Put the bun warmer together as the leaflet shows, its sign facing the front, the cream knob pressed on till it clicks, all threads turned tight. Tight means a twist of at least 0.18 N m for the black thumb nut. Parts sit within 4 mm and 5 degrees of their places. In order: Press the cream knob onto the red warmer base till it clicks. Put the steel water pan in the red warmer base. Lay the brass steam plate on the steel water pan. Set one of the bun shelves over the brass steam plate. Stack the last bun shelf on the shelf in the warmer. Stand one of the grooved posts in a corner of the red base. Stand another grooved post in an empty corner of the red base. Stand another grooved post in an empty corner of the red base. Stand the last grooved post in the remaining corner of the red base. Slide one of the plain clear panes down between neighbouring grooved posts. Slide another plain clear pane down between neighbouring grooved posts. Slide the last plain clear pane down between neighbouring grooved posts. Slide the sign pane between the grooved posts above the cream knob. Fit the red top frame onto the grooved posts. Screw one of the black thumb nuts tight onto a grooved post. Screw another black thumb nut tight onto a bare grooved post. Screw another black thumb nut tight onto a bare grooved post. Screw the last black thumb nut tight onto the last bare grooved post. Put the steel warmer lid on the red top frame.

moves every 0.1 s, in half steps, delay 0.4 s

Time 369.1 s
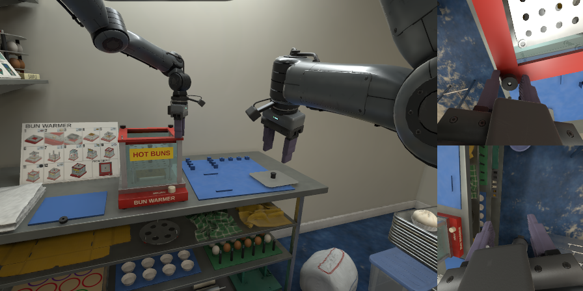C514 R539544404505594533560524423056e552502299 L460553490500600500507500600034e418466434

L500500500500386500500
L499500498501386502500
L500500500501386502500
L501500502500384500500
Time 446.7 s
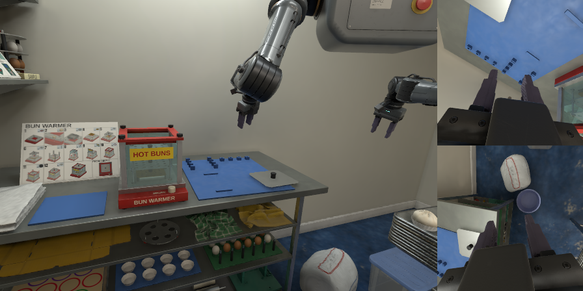C514 R678544507505594533560524424048e692502402 L533544525496588547424528442042e526496414

L548502493492500497500e546508509
L519502498e521502503
L504502500e507500501
hold
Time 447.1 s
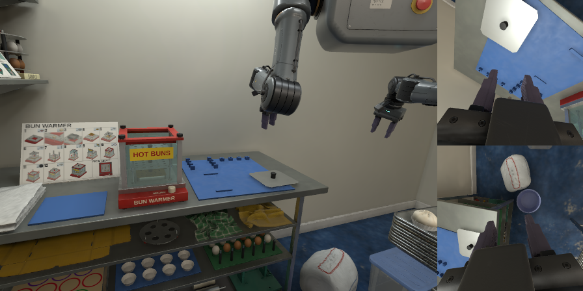C514 R678544507505594534560524424048e692502402 L560544523503593538424527440042e546506423

hold
B500501502
B499504510
B497508523
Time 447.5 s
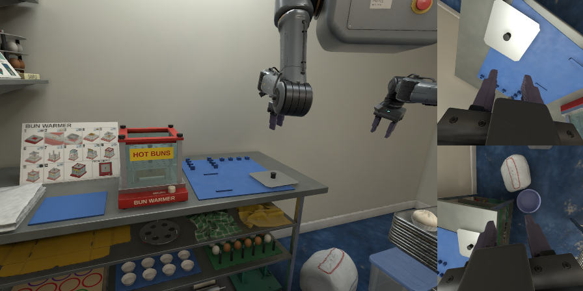C514 R678544507504594533560524424048e692502402 L566544523504594534425526439042e552507425

B495512536
B493516547
B492519556
B491521564
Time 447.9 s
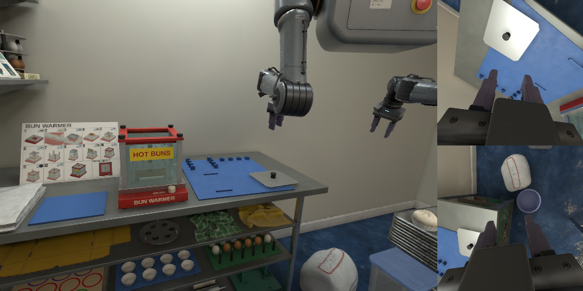C514 R677544508504594534561524425048e692502403 L565544522504594534426526439042e551507424

B490523570
B489525573
B489525574
B489524574
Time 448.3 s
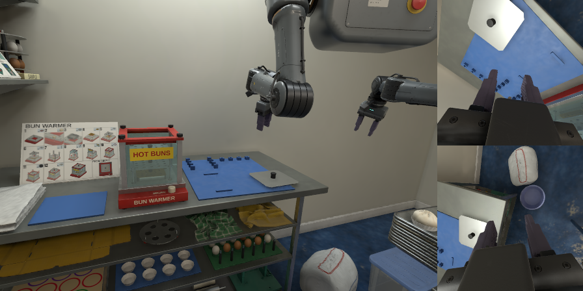C514 R660544514499594534571524434048e690502413 L547544513499594535435526429042e547507414

B490523571
B491522565
B492520558
B493517549
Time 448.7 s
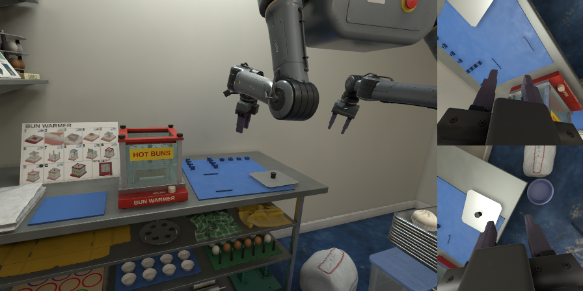C514 R631544519492594533584524451048e683502427 L521544493492594534452526416042e544507396

B494513538
B496508526
B498504514
B500502507
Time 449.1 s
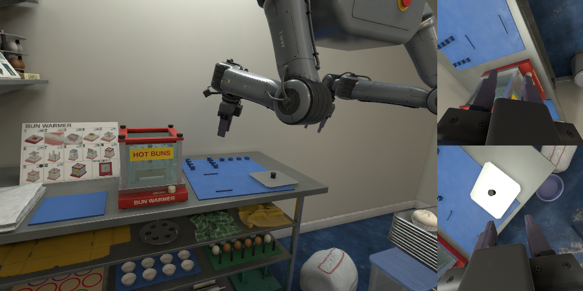C514 R605544518486594530592524469048e674502439 L503544470485594531470526408042e544507380

B502504511
B503509523
B504514537
B505517548
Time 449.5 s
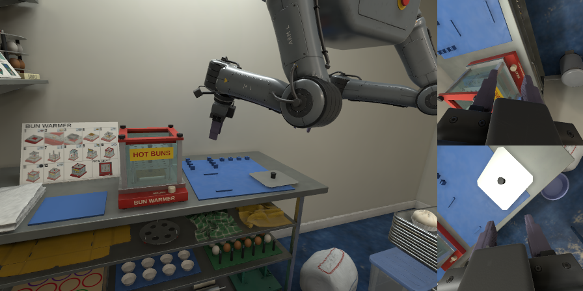C514 R594544516483594529594524478048e670502443 L496544459482594530478526406042e546507373

B505520558
B506524565
B506526570
B506527573
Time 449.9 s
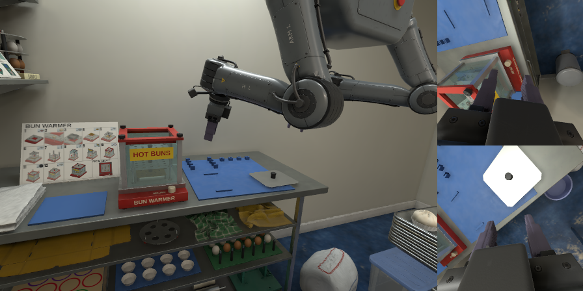C514 R584544516481594528596524484048e664502447 L491544452480594529485526405042e545507370

B506527575
B507526574
B507525570
B506523563
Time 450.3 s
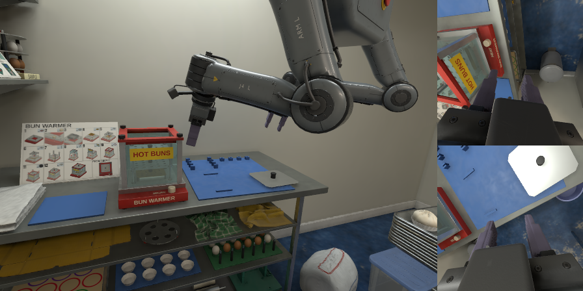C514 R556544511476594524597524503048e649502460 L477544431475594524503526403042e547507360

B505520555
B504516546
B503512535
B502508523
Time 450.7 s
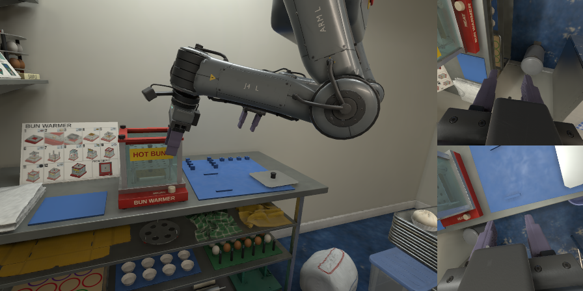C514 R525544499471594518594524525048e627502470 L466544403470594518525526407042e550507350

B501504511
hold
hold
hold
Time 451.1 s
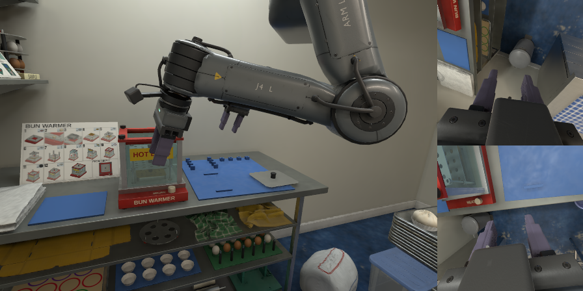C514 R508544487469594513589524538048e613502474 L463544383468594514538526411042e554507344

hold
R526516512500520504500
R551534525501540511500
R571546538502554514500
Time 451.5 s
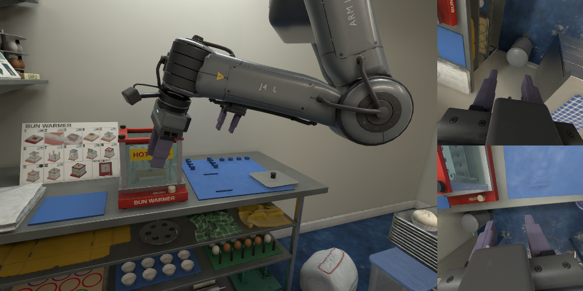C514 R506544486469594513589524540048e611502473 L463544381468594513540526412042e555507343

R575550547501564517500e551454388
R573550557501568517500
R567550564501568517500
R562552571498568514500
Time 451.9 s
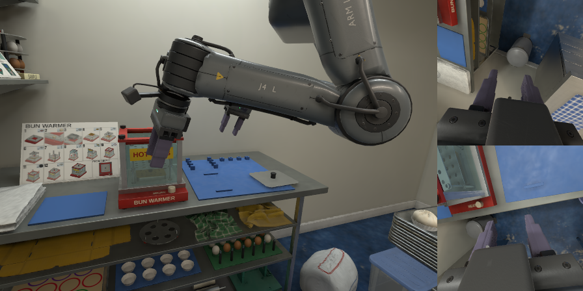C514 R511548488467593517593527526048e617499471 L463544381468594513540526412042e555507343

R563554572491568509500
R558554577486568507500
R554556578481568507500
R552558579479566508500
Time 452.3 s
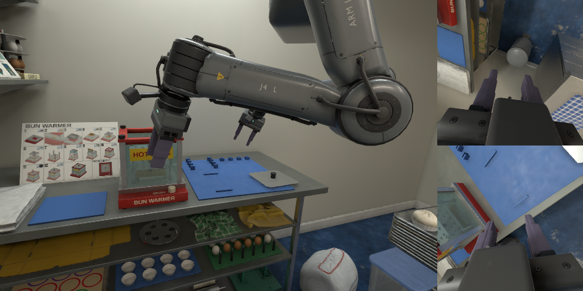C514 R526559500469589534590539479048e624490450 L463544381468594513540526412042e555507343

R554556578481560507500
R560558576484540499500e432542516
R567560577487516491500
R576560573483504488500
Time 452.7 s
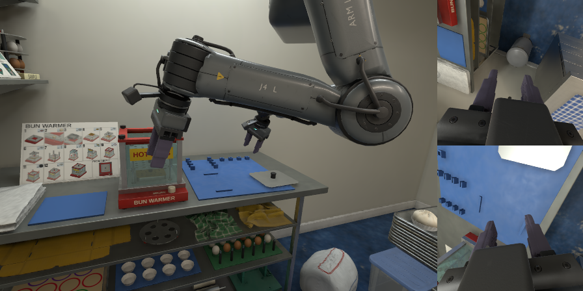C514 R540571517483591538564539434048e616495442 L463544381468594513540526412042e555507343

R581562559473502490500
R584562547469502495500
R583556541469500495500
R566542529474500497500
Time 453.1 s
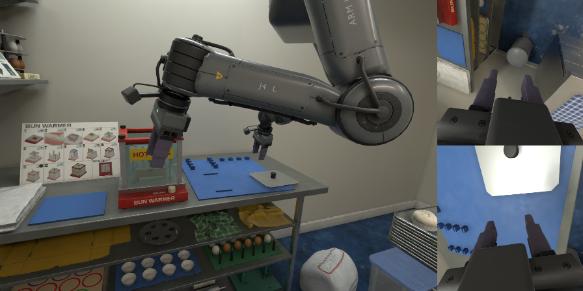C514 R553584534494595529540529413048e600505444 L463544381468594513540526412042e554507342

R542526518484500499500
R520514506491500500500
R508504503497500499500
hold
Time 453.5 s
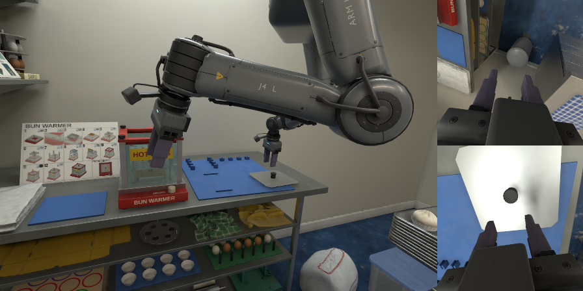C514 R571598545500600508541507409048e589511461 L463544381468594513540526412042e554507342

hold
R498520496
R498540496
R500548496
